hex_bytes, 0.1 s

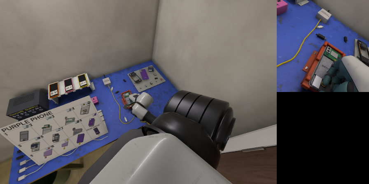R -40 685 356, -8 99 -8, -45 3 89, 3, tips 17 33 106, 19 59 105, 7 43 74, -10 40 66, -21 39 59. Base. Head -47 55. Camera 717, 0 82 57, 100 0 0

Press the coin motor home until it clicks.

7FF802837800800800F5A80080080080081380B800800800800800800800800800800800800800800
